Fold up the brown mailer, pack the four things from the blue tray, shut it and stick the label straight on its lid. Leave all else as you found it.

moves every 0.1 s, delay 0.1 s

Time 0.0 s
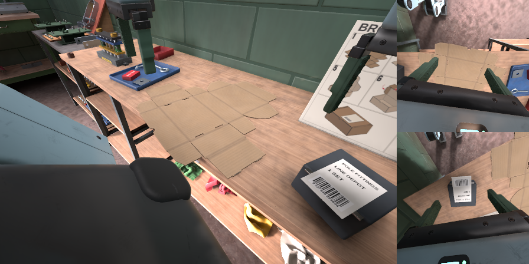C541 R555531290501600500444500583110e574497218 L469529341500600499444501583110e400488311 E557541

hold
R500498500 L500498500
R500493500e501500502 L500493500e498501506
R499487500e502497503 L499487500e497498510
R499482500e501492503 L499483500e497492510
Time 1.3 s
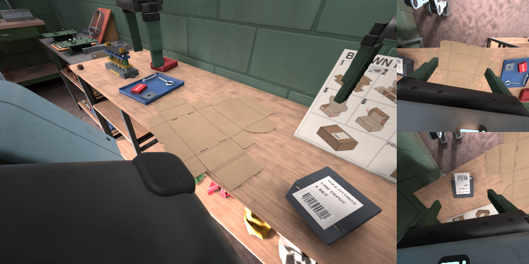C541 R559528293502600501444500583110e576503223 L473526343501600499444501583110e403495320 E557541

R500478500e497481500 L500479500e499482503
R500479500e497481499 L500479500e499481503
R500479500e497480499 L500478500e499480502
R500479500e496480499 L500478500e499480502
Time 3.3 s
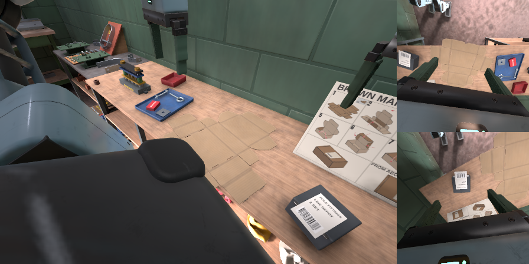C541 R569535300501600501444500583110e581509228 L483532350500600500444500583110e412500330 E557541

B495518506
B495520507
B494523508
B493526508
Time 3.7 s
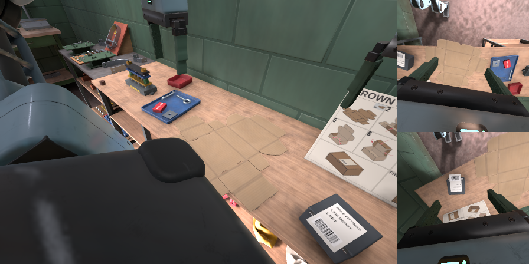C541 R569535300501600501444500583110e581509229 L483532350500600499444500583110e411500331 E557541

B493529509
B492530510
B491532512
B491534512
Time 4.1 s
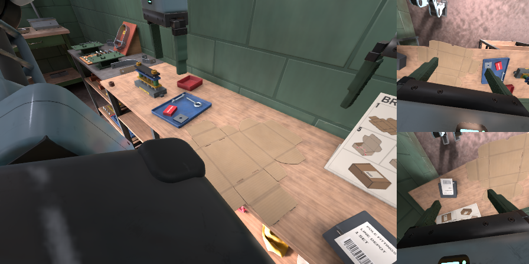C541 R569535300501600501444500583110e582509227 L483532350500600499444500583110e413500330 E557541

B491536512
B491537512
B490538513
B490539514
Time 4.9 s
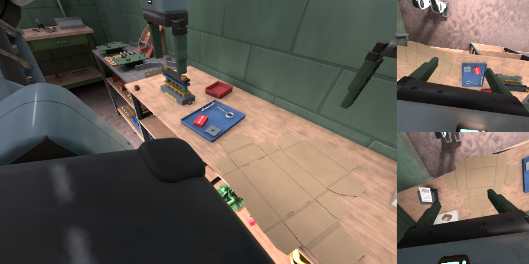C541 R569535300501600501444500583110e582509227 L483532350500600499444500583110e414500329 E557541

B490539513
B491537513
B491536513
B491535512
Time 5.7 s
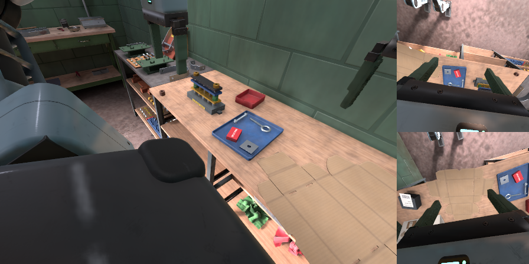C541 R569535300501600501444500583110e581509228 L483532350500600499445500583110e412500331 E557541

B494524508
B495521507
B495519507
B496515506
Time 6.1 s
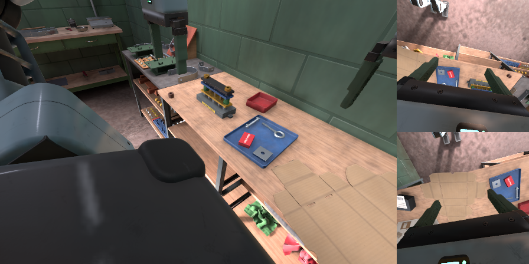C541 R569535300501600501444500583110e581509228 L483532350500600499445500583110e412500331 E557541

B497512504
B498509503
B498506502
hold
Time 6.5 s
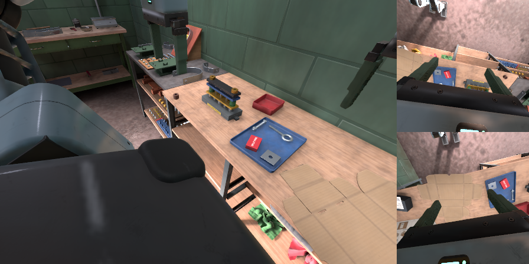C541 R569535300501600501444500583110e581509228 L483532350500600499445500583110e412500331 E557541

hold
hold
hold
hold
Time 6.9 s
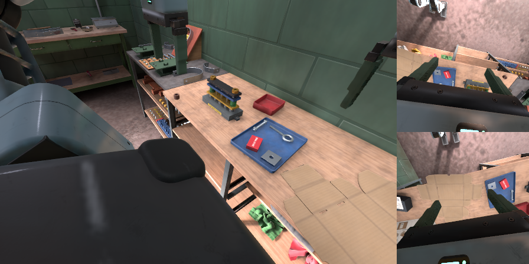C541 R569535300501600501444500583110e581509229 L483532350500600499444500583110e411500331 E557541

hold
hold
hold
hold
E487500
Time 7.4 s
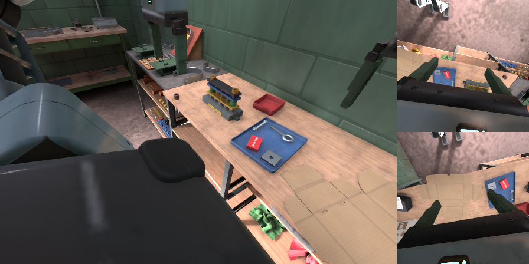C541 R569535300501600501444500583110e581509229 L482532350500600499444500583110e411500331 E557541

E462499
E427498
E395498
E372497
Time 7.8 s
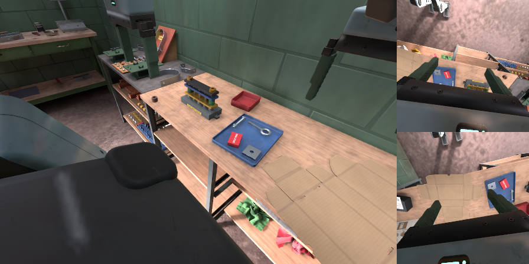C540 R544535317500600501421500562110e578509253 L446532338500600499421500562110e385500297 E539541

E361497
E366497
E384497
E415498
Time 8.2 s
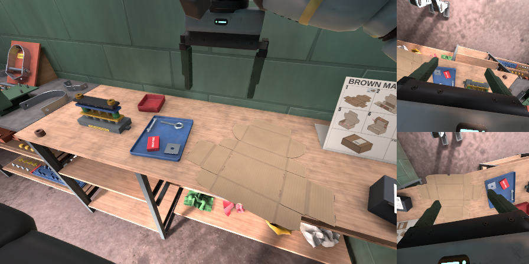C540 R496535326500600501401500516110e557510287 L401533297500600499401500516110e367500232 E510540

E451499
hold
hold
hold
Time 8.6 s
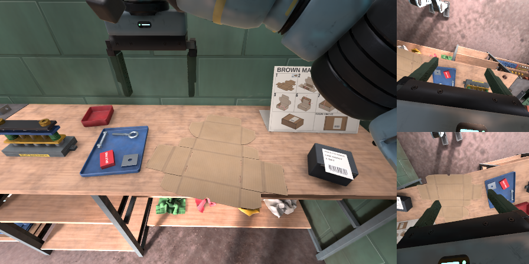C539 R480535324500600501400500499110e547510295 L391533279500600499400500499110e368500210 E500540

hold
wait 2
R507513505499513500500e512498501
R515525510497527501500e520497504
R519530513496532501500e524503505
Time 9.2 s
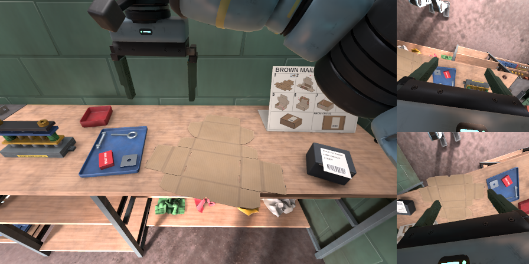C539 R483541326500600499402500518110e551509296 L391533279500600500400500499110e369501209 E500540

R518530513496532501500e522511507
R517529512496532502500e522512508
R516528511497532502500
R515528511498532502500
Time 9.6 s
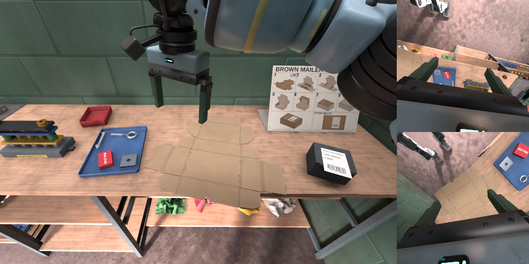C539 R490553332495600495421499562110e561514299 L391533279500600500400500499110e368500209 E500540

R515530512497531502500
R515527512498531503500
R514527511498532503500
R513526511499532503500
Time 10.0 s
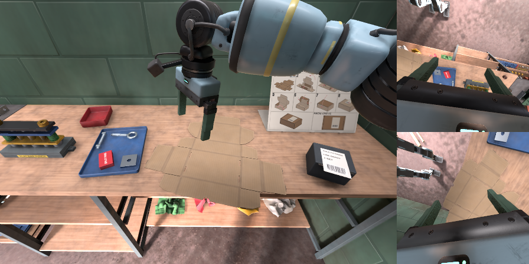C539 R497565337489599495458500591110e570520301 L391533279500600499400500499110e368501209 E500540

R513526511499532504500
R513526511500532504500
R513526511500532503500
R512525511500532503500
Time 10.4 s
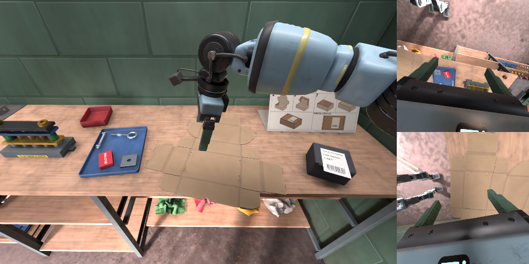C539 R502577342482598501505500600110e579525302 L391533279500600499400500499110e368501209 E500540

R512524511501532504500
R512525511502532504500
R512524511502532503500
R512524511502532503500
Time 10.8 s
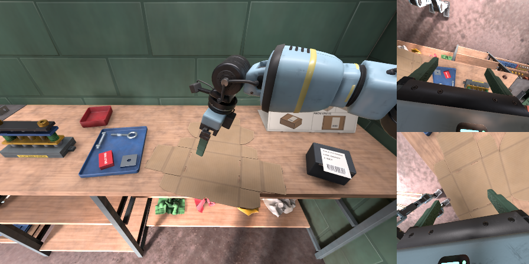C539 R508589348480597514556500583110e585528301 L391533279500600499400500499110e368501209 E500540

R512523510503532503500
R512523509503532502500
R511522509503532502500
R511522509503532502500
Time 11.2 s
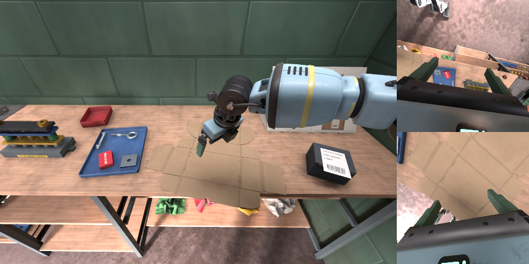C539 R513599352486595526588500548110e587530301 L391533279500600499400500499110e368501209 E500540

R511522509504532501500
R511522508504532501500
R511521508504532501500
R511521507504532500500
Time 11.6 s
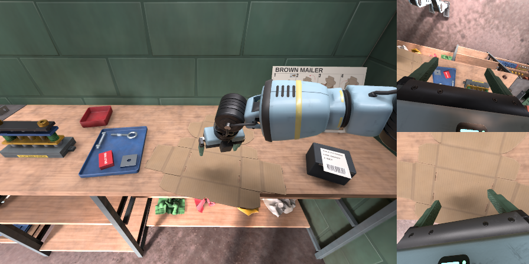C539 R517607355497594534600500508110e584533302 L391533279500600499400500499110e368500209 E500540

R510519506504530499500e486506504
R507511504502519500500e490502503
R503503501501507500500
hold
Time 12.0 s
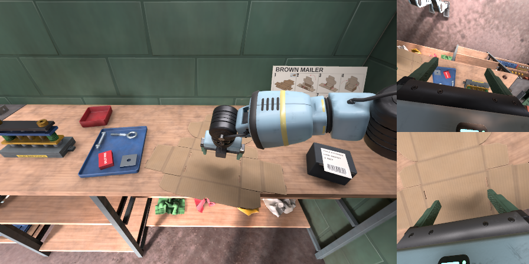C539 R520612356508593537598500479110e580534303 L391533279500600499400500499110e369500209 E500540

hold
R497522501 L510519508500498494496
R495542502 L519539517500496487491
R496541501 L523547521500496484500
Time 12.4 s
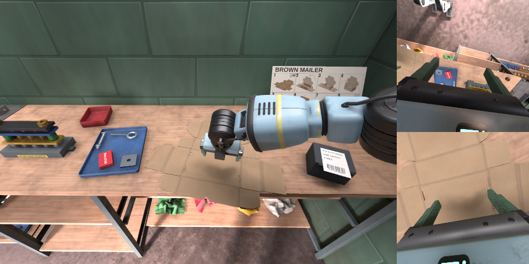C539 R519621357508593537598500479110e578540304 L395541283509600500401509496101e366504212 E500540

R499522501 L525545520501495484495
R500509499 L527544517502495483500
L527543516502495483495
L528543517502495483500e489535511
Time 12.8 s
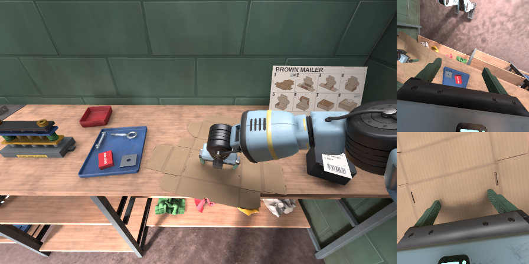C539 R518626357507592537598501479110e577544304 L406560291533594503406533489091e359519218 E500540

L529542516502495483495e491533508
L530539514503495482500e494530507
L530537513504495482495e496523504
L530536512504495482500e498517505
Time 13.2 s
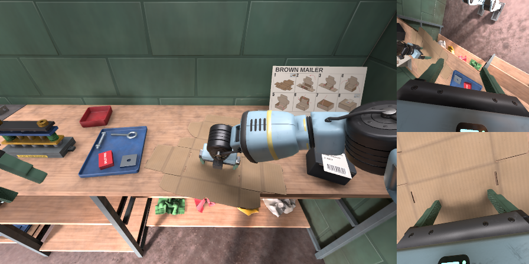C539 R518626357507593537598501479110e577544304 L419577297556582510419557484081e356532221 E500540

L531534510504495483495
L531532508504494483500
L531529507505494483495
L531528505505495483500
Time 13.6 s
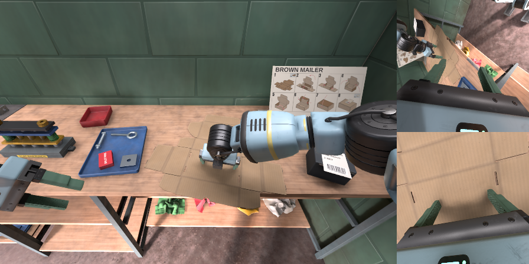C539 R518626357507593537598501479110e577544304 L432591301574564520438577482071e356540224 E500540

L531526503505495483494
L532523502505494483500
L532521501506494483495
L532520499507495483500
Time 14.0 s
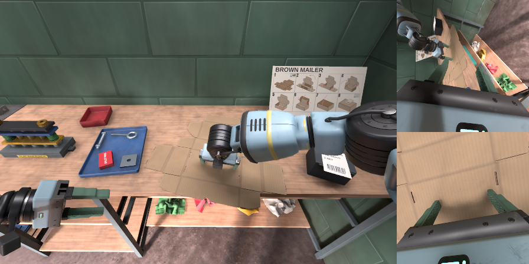C539 R518626357507593537598501479110e577544304 L446602302585541531461591485060e356554226 E500540

L532518497507495483495
L533516495507495484500e516561487
L533514494507494484495e525571476
L532512493507494484500e536574467
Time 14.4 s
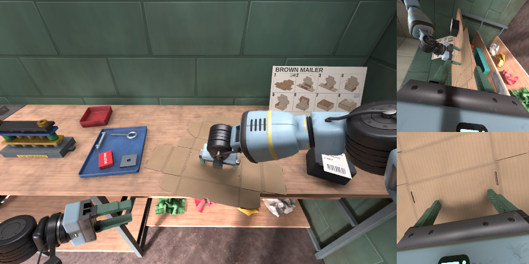C539 R518626357507593537598501479110e577544304 L461609301590516541486599493050e363580221 E500540

L530510492507494486500e542565466
L519506495504496491500
hold
L500500500
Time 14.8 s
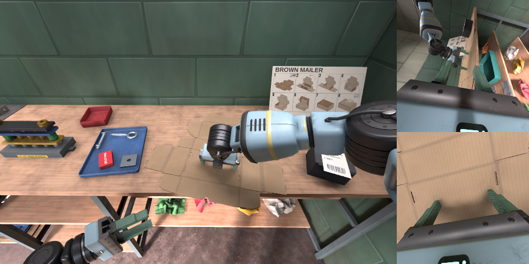C539 R518626357507593537598501479110e577544304 L469611299588500547500600500050e375598212 E500540

hold
R501502498
R501504488499496499500
R501505477499492499500
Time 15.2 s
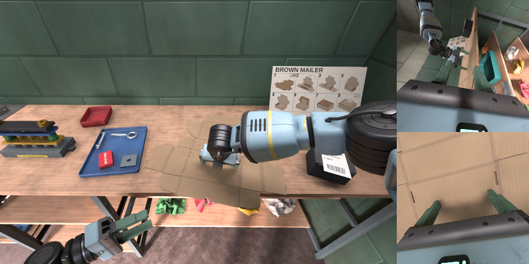C539 R519626356507592538598501481110e578543304 L469612299588500547500600500050e375597212 E500540

R501506469499489499500
R502506467499489499500e514494497
R502506466498489499500
R501506466497489499500
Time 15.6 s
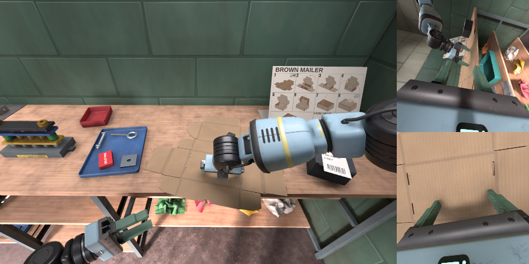C539 R519626343500592540600501497110e585540303 L469612299588500547500600499050e375597212 E500540

R501506466497489499500
R502506468497490499500
R502506477497494499500
R501506488497497499500
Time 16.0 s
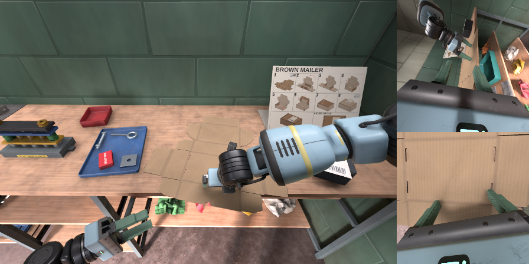C539 R520626334496592540600501508110e589540301 L469611299588500547500600500050e375597212 E500540

hold
hold
R501484496497499505500e512488495 L512511510501499500500
R502464496496498511495e527479488 L523522520501497500500
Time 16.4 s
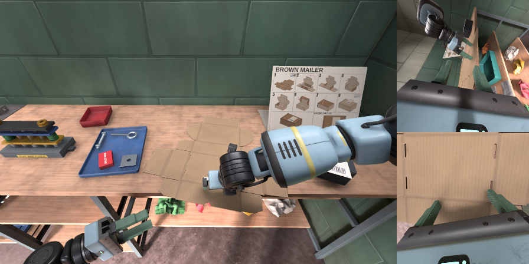C539 R520625332494593537600503509110e592538301 L471613300588500547500600500050e377600213 E500540

R508455502497498515500e541479480 L528526523500496500500
R515461503496498517495e546488475 L527526523499496500500
R519465505496498518500e547493471 L528523523500496500500
R520468505496497517496 L530520523500497500494
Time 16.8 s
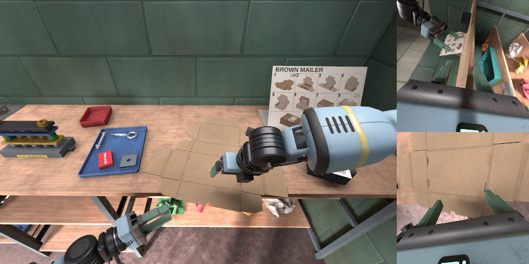C539 R525607334471590532596527511100e610532291 L482624311585499552500600500050e389611221 E500540

R520468505497497517500 L533511523
R520471504497498518496 L534505522499499501480
R519475504496498518500 L527501517
R518480504496498517495 L516500510500500500470
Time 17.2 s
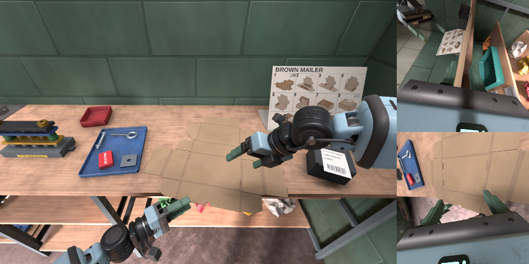C539 R534594336447581526585552512092e625535278 L495627320584500554500600500024e399616233 E500540

R517484503497498517500 L507500504
R517486503497498517493
R517489503496497518500
R516491503496497518493
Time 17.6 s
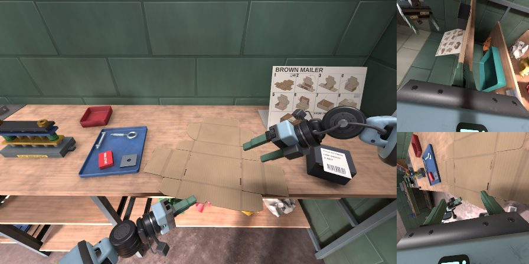C539 R542587338425563518566575510074e633542270 L497627321585500553500600500002e401617234 E500540

R516494503497498517500
R516494503497498517495 L500500498500499500500
R516496503497498518500 L503500489500497500500
R516496503497498518494 L507500480500494500500
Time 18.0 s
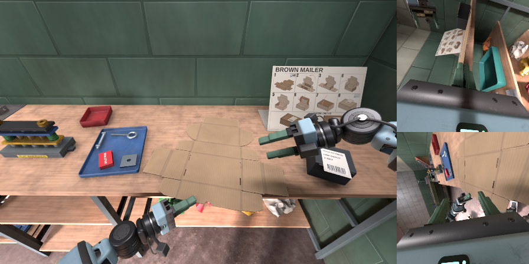C539 R548585339412546514547588508068e636551265 L498627319583500555500600500002e401617233 E500540

R516497503497498518500 L509500475500492500500
R516496503497498518494 L508500474500492500500
R516497503497498517500 L508500475500493500500
R517497503497498517494 L507500477500493500520
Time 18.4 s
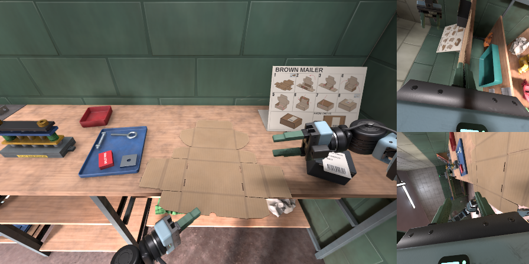C539 R557583341402519509519598504050e636558264 L502627307575500566500600500003e404620221 E500540

R517497503496498518500 L505500485
R516497503497498517500
R510498502498498510500
L500500501500500500500
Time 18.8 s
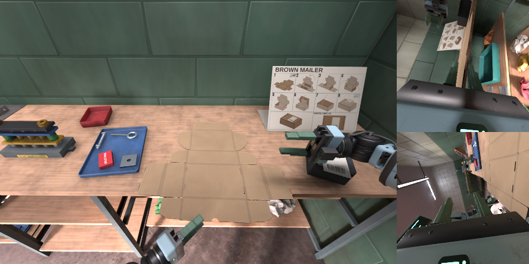C539 R562582342400500506500600500050e633563265 L503627305574500568500600500022e406621216 E500540

L500500500
R499500500500500500500
hold
hold
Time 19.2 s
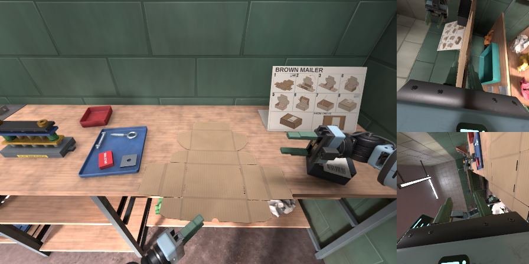C539 R562582342400500506500600500050e633564265 L503627305574500568500600500022e406621216 E500540

L485500502500506500500
L473500504500513500500e472486511
R500500500 L474501506500516500500e472485518
L483501506500516500497e480488521
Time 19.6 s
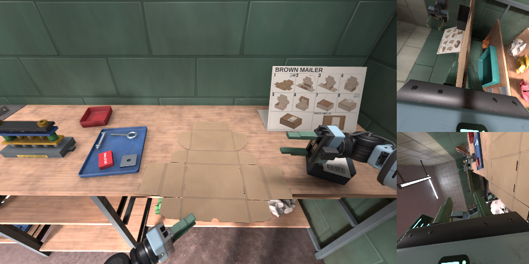C539 R562582342400500506500600500050e633564265 L495627306583500556500600500022e397616220 E500540

L489500505500515500500e485490523
L491500505500514500500
L494500503500509500500
hold
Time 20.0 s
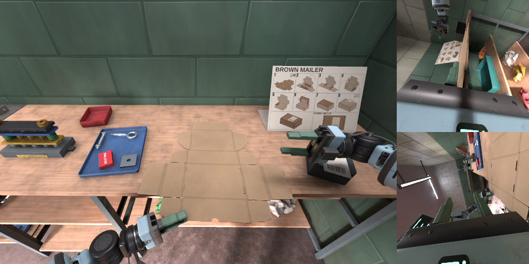C539 R562582342400500506500600500050e633563265 L491627308592500539500600500019e392613228 E500540

hold
L500500500500500500481
hold
hold
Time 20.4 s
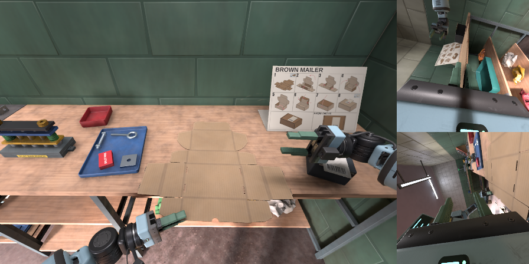C539 R562582342400500506500600500050e633563265 L491627308592500539500600500002e392613228 E500540

hold
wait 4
L500498500501500500500
L496486498504502500500
L491472497507504500500
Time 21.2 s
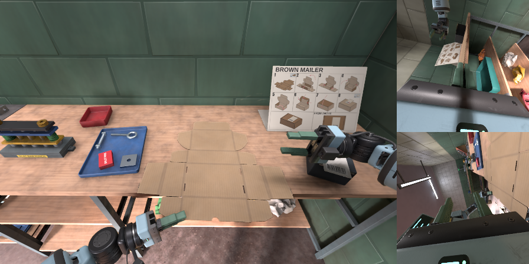C539 R562582342400500506500600500050e633563265 L489623307593499537500600503002e391612228 E500540

L487464496506507499500
L484462497505509499500
L482462498503510499500e479479512
L481462498502510499500e480477513
